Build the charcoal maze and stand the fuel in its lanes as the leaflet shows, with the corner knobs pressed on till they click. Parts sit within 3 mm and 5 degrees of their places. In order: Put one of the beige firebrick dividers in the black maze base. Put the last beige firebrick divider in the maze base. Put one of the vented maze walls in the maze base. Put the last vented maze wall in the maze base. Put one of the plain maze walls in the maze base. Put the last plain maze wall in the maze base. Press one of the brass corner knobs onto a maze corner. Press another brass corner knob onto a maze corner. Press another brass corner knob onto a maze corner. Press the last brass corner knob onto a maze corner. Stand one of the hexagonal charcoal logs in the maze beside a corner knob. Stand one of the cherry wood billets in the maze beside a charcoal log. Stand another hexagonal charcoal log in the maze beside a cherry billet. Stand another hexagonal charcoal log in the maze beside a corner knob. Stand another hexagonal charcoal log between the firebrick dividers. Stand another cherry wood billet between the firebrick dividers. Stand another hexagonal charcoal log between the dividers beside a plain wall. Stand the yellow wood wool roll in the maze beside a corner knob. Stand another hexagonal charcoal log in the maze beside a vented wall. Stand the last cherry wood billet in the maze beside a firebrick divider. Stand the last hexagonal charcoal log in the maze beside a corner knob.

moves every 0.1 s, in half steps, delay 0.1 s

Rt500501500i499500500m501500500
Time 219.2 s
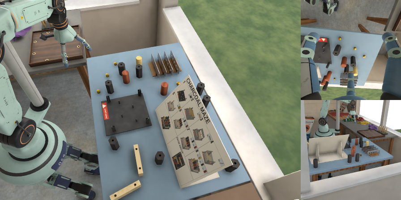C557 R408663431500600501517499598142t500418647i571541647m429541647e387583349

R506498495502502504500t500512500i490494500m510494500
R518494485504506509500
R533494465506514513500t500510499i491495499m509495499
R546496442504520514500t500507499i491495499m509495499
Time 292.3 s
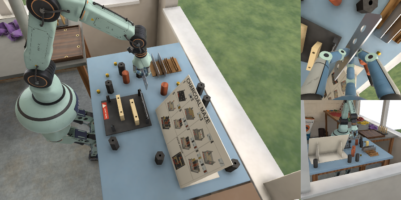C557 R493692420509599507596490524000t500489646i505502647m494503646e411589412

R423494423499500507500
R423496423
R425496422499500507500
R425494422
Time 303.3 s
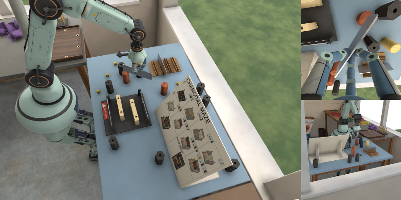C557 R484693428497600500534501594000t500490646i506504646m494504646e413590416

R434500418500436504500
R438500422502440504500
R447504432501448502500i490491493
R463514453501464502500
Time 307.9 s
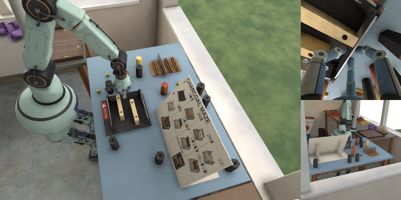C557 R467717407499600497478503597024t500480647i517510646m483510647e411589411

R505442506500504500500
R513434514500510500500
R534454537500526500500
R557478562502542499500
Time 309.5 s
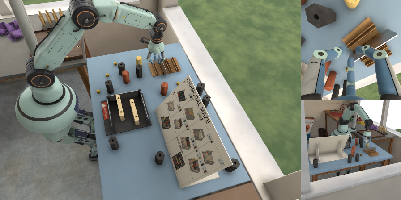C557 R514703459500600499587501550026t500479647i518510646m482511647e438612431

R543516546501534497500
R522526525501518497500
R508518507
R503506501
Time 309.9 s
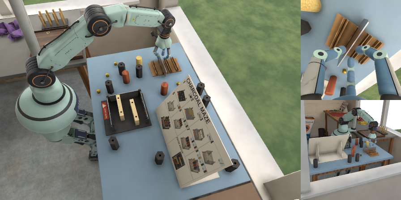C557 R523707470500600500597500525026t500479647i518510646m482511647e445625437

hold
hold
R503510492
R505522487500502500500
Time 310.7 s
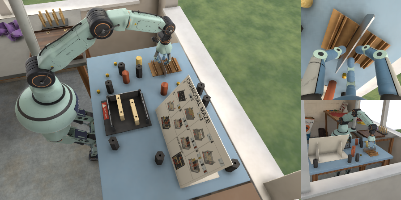C557 R524715468500600500597500524026t500479647i518510646m482511647e447628437

R500518500
Rt500506500i496498500m505497500
Rt500506500i496498500m505497500
Rt500506500i496498500m505497500
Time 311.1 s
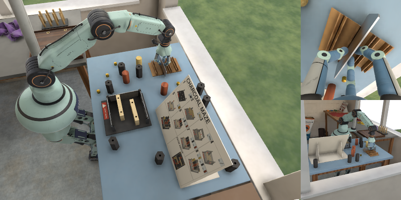C557 R524718468500600500597500524015t500485647i514508647m486508647e448629437

Rt500506500i496498500m505497500
Rt500501500i496497500m505497500
Rt500500499i495497500m506496499
Rt500504498i499499499m503498498
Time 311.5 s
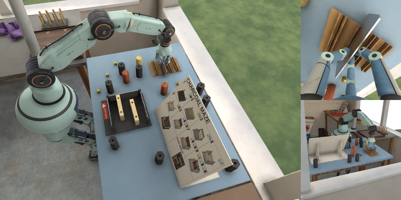C557 R524718468500600500597500524006t500489648i510506647m491506648e448629437

Rt500509496i495497496m506496495
Rt500512495i491494493m510493493
Rt500513494i488492492m513491491
R500496500
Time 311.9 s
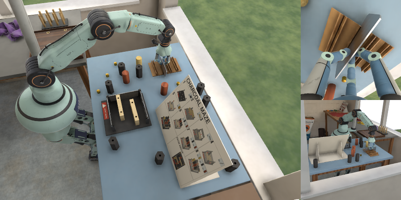C557 R524718468500600500597500524001t500491647i507505645m494505646e448629437

R500482500m511491492
R500464500
R498442496500502500500
R494428487500506500500
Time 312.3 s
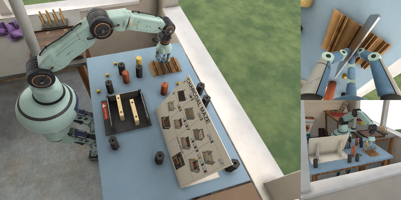C557 R524713468500600500597500524001t500491647i507505645m495505646e447627437

R484434459500516500500
R470450430500528500500
R462468407500538500500
R458484403500540500500
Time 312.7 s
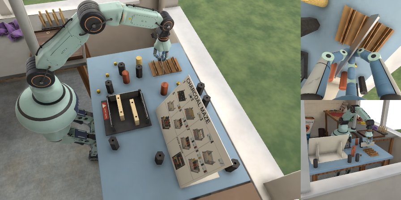C557 R520701457501600501600499509000t500491647i507505645m495505646e442617431

R457492401500540500500
R456490399500542500500
R457490401500542500500t500513493m510490493
R456492399500542500500
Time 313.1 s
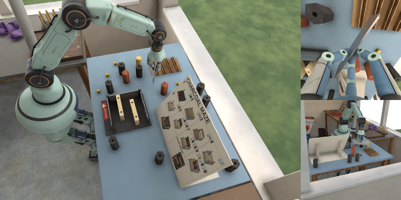C557 R511699436502600501598498478000t500491647i507505645m495505646e432604421

R456492399500542500500
R457490401500542500500t500512493m511492492
R459490400500542500500
R458492398500542500500
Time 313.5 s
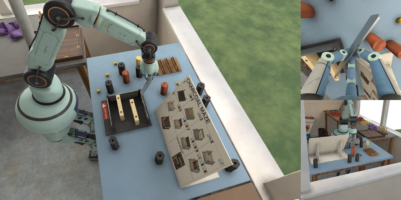C557 R501697414503600502586498448000t500491647i507505645m495505646e424596413

R456492399500542500500
R457492401500542500500
R458492403500542500500
R458492403500540500500
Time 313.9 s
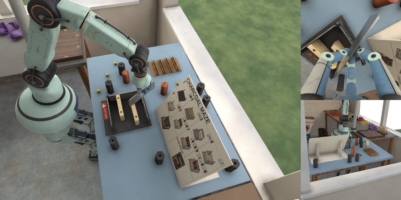C557 R492696392504600502565499424000t500491647i507505645m495505646e416592406

R456492399500542500500
R457492401501542502500
R460492406501538502500
R465496417500534500500
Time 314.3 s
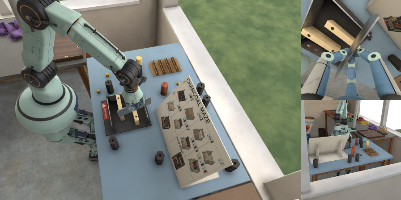C557 R483695370505600502539500408000t500491647i507505645m495505646e412589401

R476510443500524500500
R489522470500512500500
R498516490498504501500
R499506498
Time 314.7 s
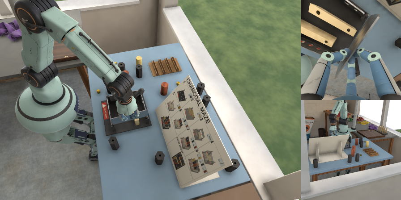C557 R478697359505600502524501403000t500491647i507505645m495505646e412590397

hold
hold
R497504499509502496500
R495512498517502494500
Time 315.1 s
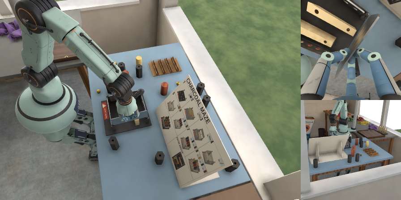C557 R478698360505600502524501403000t500491647i507505645m495505646e412590396

R495520498
R497522499504500498500
R498520501
R498516501
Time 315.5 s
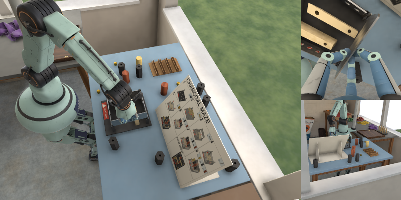C557 R478702359508599509524507403000t500491647i507505645m495505646e414591394

R497510499
R496506500499500503500
R500512500498500510500
R505520502496500515500
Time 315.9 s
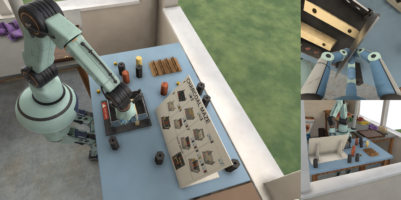C557 R477705359506599509523507403000t500491647i507505645m495505645e415592393

R504516500497500512500
hold
hold
hold
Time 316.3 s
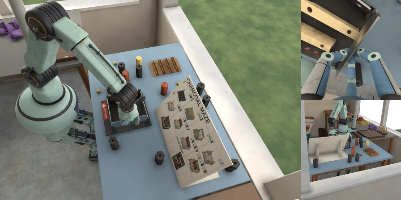C557 R478707359500600507523507403000t500491647i507505645m495505645e419594392

R500512500
R500526500
R500534500
R500536500
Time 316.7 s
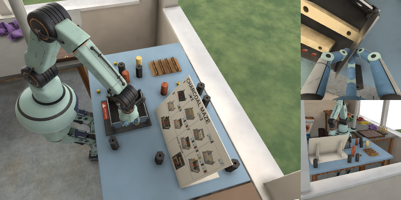C557 R478711359499600507523507403000t500491647i507505645m495505645e420595392

R500532500
R500524500
R498512501
Rm510490492
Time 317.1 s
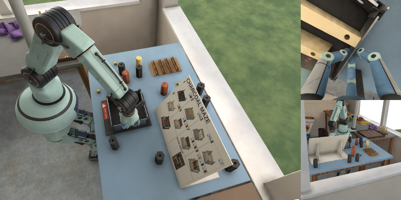C557 R478718359499600507523507403000t500491647i507505645m495505645e424598390

hold
R500500500
Rt500509495i492495495m508493494
Rt500503498i497498498m503498498
Rt500499500i501501500m499501500
Rt500497500i503501500m497501500
Rt500495500i504502500m496502500
Rt500489499i508504500m490504500
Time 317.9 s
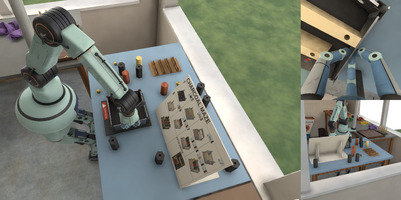C557 R478718359500600507523507403006t500488647i509507645m493507646e424598390

Rt500492500i508503501m490504501
Rt500496500m493502501
R500498500i503501501
R500484500
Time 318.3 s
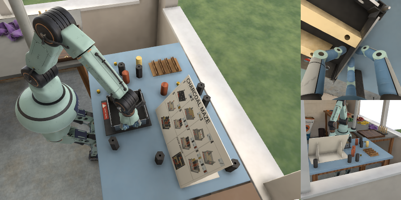C557 R478718359499600507523507403023t500480647i516510646m484510646e424598390

R500464500
R498442505
R493432514t500497500i503502500m496502500
R481448541
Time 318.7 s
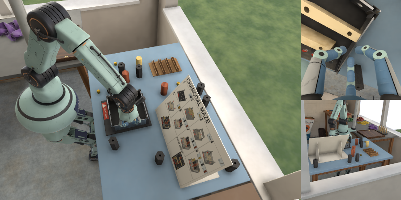C557 R478708360500600507523507403024t500480647i517510646m483510646e420595392

R468470569t500497500
R462486590498500501500
R458494596498502501500
R454498598498502501500
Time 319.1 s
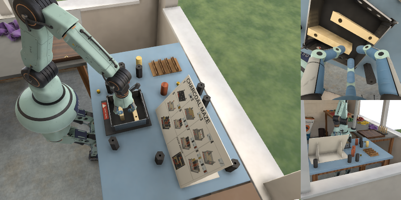C557 R471703376500600506523505403031t500477647i520512646m480512646e410589400

R454498598
R455498599500502500500
R455498599498502501500
R456498597
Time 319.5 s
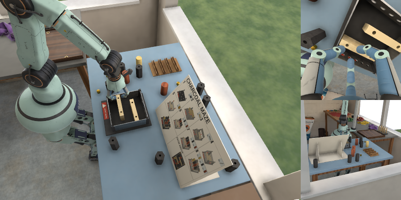C557 R461702397500600504521504402031t500476647i520512646m480512646e398584408

R457498599500502500500
R455498599500502500500
R455498599499502503500
R455498599
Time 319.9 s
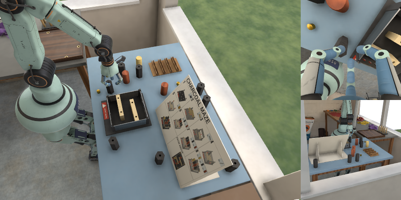C557 R451702418500600502520502402031t500476647i520512646m480512646e388581411

R455500599500502500500
R456506597
R458516596500502500500
R466542579
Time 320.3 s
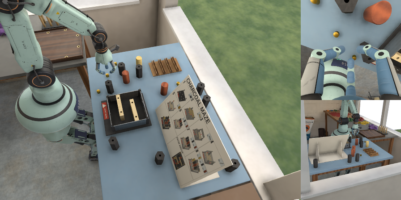C557 R441703439501600501519500402031t500476647i520512646m480512646e385581410

R474564560
R486562533501500502500
R495546513
R499526503
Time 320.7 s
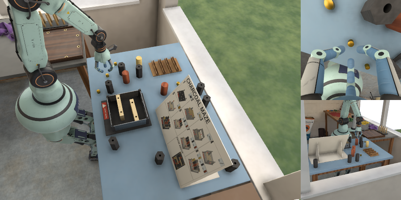C557 R437714450500600499518500402031t500476647i520512646m480512646e394583416

hold
hold
hold
R501512497
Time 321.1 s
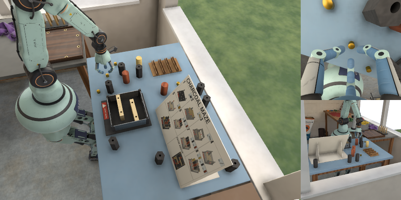C557 R437716450500600500518500402031t500476647i520512646m480512646e397584418

R501526497
R501536497
R499540498500502500500
R499538498
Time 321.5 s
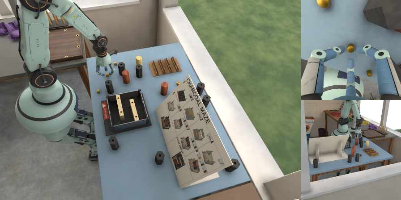C557 R437722450500600500518500402031t500476647i520512646m480512646e400586421

R500530500
R500518500
hold
hold
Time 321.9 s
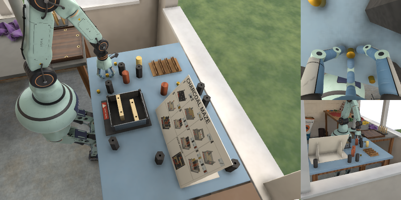C557 R437727450500600500518500402030t500477646i520512646m480512646e406588424

Rt500505500i497498500m504498500
hold
Rt500505500m504498500
Rt500505500i497498500m504498500
Ri497498500
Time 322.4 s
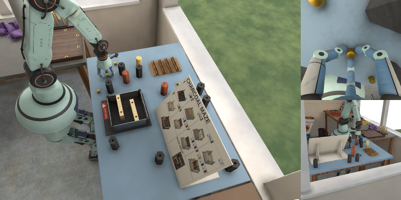C557 R437727450500600501518501402023t500481647i517510646m483510646e406588424

Rt500502499i498499499m502499499
Rt500506497i493496497m508495496
Rt500510495i488493494m512493493
R500492500t500511496i488492494m512493494
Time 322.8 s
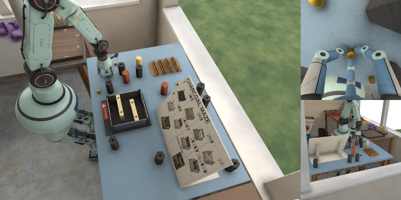C557 R437727450500600501518501402017t500484646i514509646m486508646e406588424

R500478500
R501454497t500509496
R500428496
R503414483500502500500
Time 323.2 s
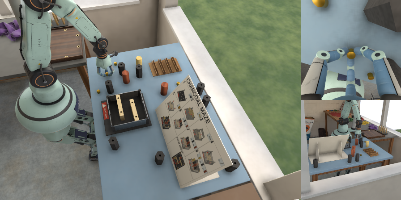C557 R437722450500600500518500402014t500485646i514508645m488507645e401586421

R507414462500504500500
R509432439500506500500
R512456420498510501500
R514476406498512501500
